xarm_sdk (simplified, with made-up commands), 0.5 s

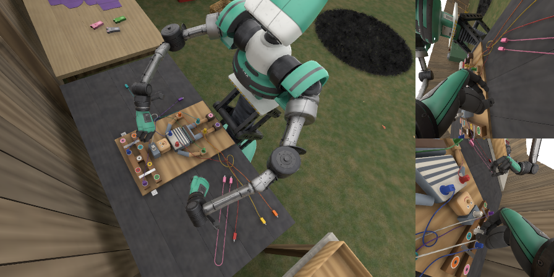R 603 -55 89, 51 4 -86, -6 100 1, 1, tips 24 37 125, 20 61 127, 5 45 116, -9 33 67, -20 34 60. L 520 256 66, 17 -41 -90, 92 39 0, 9, tips 21 -30 124, 21 -63 125, 5 -44 116, -9 -33 67, -20 -34 60. Base. Camera 671 409 928, -34 -33 -88, -83 55 12
right.set_servo_cartesian([603.0, -55.4, 88.6, 179.5, 30.5, -176.8])
right.set_gripper_position(4)
right.move_thumb(23.6, 37.1, 124.6)
right.move_index(20.2, 60.6, 127.4)
right.move_middle(4.7, 44.6, 115.8)
right.move_ring(-9.1, 32.6, 66.9)
right.move_little(-19.7, 34.1, 60.2)
left.set_servo_cartesian([519.6, 255.9, 65.8, -179.9, 26.2, 112.9])
left.set_gripper_position(79)
left.move_thumb(21.5, -30.0, 124.5)
left.move_index(21.0, -63.4, 125.0)
left.move_middle(4.5, -44.3, 115.9)
left.move_ring(-8.9, -32.9, 66.8)
left.move_little(-19.7, -34.5, 60.2)
base.move(0.0, 0.0, 0.0)

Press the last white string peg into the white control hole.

right.set_servo_cartesian([656.9, -4.9, 72.8, 179.1, 45.2, -168.1])
right.set_gripper_position(1)
right.move_thumb(23.6, 43.1, 122.7)
right.move_index(20.0, 53.6, 125.5)
right.move_middle(5.2, 45.0, 116.2)
right.move_ring(-9.4, 32.5, 66.8)
right.move_little(-19.1, 34.2, 60.2)
left.set_servo_cartesian([519.7, 256.0, 65.9, -179.9, 26.2, 113.0])
left.set_gripper_position(82)
left.move_thumb(21.8, -29.6, 124.4)
left.move_index(21.0, -63.5, 125.0)
left.move_middle(4.5, -44.4, 115.9)
left.move_ring(-8.8, -32.9, 67.5)
left.move_little(-19.1, -34.5, 60.2)
